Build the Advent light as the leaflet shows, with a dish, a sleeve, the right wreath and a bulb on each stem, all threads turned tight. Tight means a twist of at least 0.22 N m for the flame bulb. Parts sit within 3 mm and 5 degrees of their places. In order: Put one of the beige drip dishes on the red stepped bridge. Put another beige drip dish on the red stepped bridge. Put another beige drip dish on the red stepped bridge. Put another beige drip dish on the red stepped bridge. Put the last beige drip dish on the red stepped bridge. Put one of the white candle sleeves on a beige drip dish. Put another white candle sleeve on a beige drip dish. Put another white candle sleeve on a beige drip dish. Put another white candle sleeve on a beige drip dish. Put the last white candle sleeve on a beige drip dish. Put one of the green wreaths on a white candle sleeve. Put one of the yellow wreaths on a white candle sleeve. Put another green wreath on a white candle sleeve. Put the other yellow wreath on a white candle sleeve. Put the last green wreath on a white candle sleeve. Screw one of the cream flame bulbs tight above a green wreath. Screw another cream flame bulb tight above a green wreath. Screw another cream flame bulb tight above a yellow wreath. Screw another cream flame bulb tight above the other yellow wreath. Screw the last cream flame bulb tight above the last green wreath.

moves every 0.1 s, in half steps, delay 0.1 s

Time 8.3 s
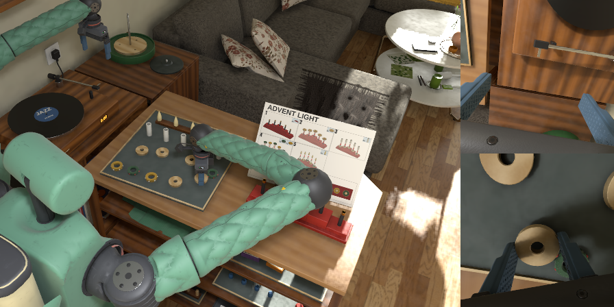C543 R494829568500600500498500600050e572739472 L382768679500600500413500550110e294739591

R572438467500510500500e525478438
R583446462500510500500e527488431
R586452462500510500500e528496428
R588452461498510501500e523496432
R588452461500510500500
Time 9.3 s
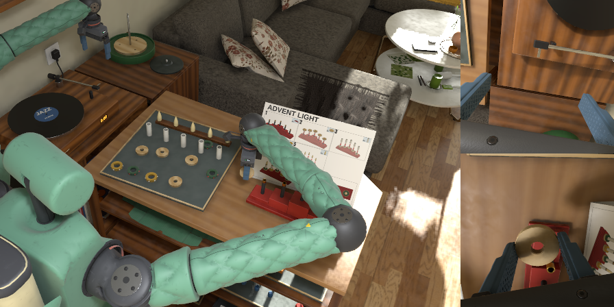C543 R537803550500600500517500599050e584734432 L382768679500600500413500550110e294739591

R591464458499510498500
R595470457500510500500e506508449
R595480457500510500500e505508454
R596488458500510500500e506518458
R595498457500510500500e505522461
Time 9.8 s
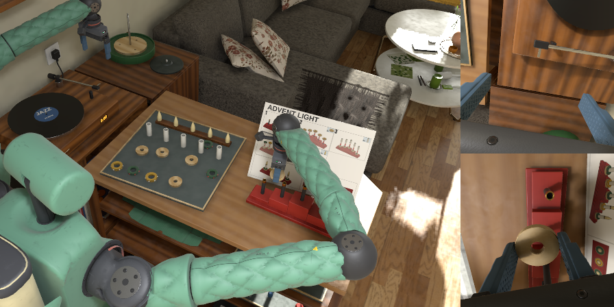C543 R565794538500600500527500596050e587737411 L382768679500600500413500550110e294739591

R598504457500510500500e504520462
R595506457500510497500e502516469
R595506457500510497500
R594506458500510500500
R597508456500510500500
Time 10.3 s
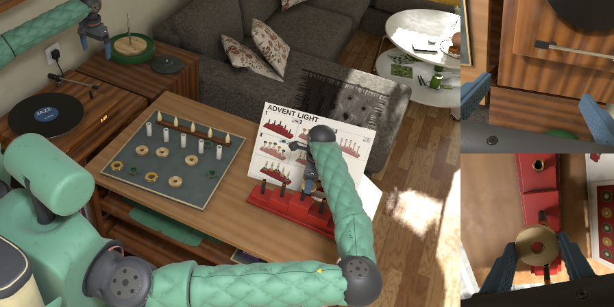C543 R591796527500600500536500593050e588742398 L382768679500600500413500550110e294739591

R597508456499510498500e501514486
R595506457500510497500e501508492
R589508462502510499500e500506494
R579512463500508500500
R559514473499506498500
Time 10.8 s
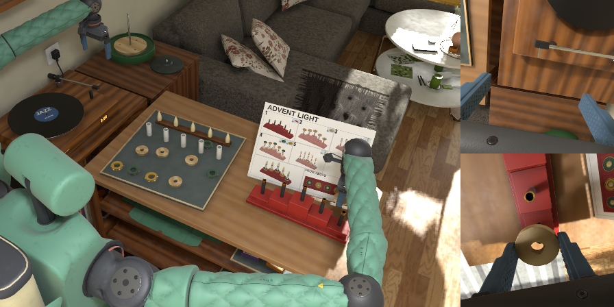C543 R615798517499600500544500590050e587745392 L382768679500600500413500550110e294739591

R534512484500504497500
R515506492
hold
hold
hold
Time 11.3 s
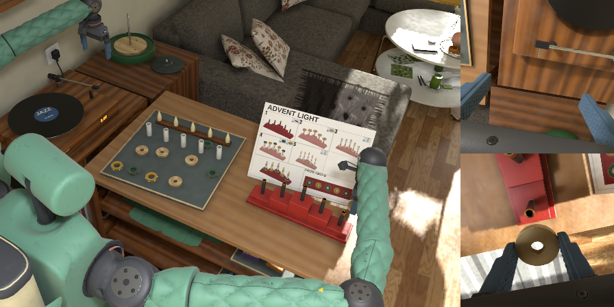C543 R625802512500600500547500588050e587747390 L382768679500600500413500550110e294739591

hold
R496496498
R494494500
hold
hold
hold
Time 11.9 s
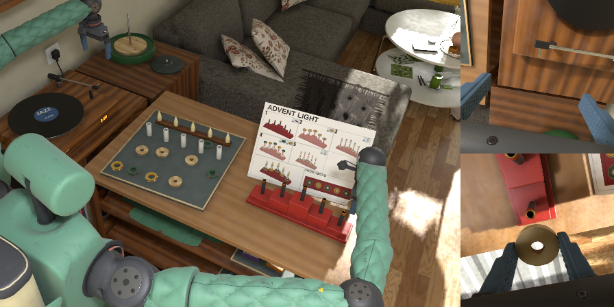C543 R624801513500600500547500588050e587747390 L382768679500600500413500550110e294739591

R487502503
R477510507
R471516509
R471518509
R478520506
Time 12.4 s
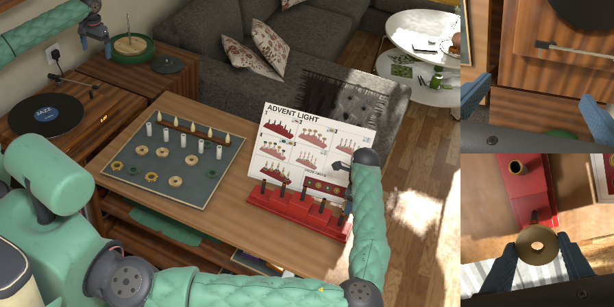C543 R619805515500600500547500588050e588748391 L382768679500600500413500550110e294739591

R489520502
R494518500
R496516498
R497514497
R499516498
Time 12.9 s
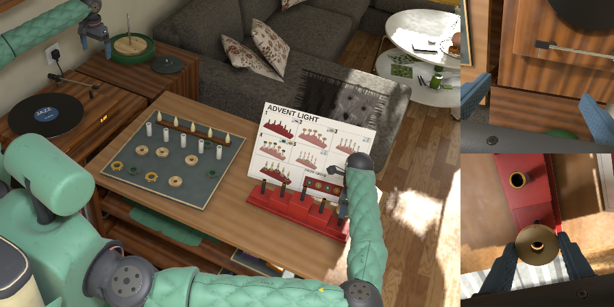C543 R617811515500600500547500588050e588750391 L382768679500600500413500550110e294739591

R497528500e503502519
R497542500e503500521
R499550498
R499550498
R499542498
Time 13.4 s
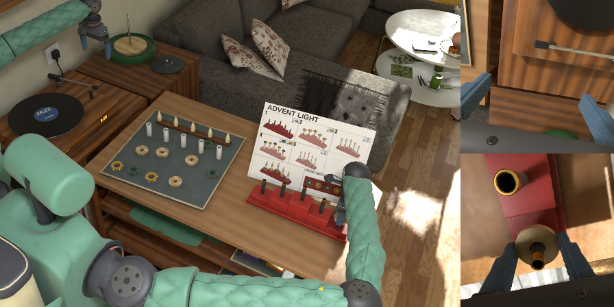C543 R617822515500600500547500588050e588751392 L382768679500600500413500550110e294739591

R499530498
R499516498
R497506500500500500513
R497500500
hold
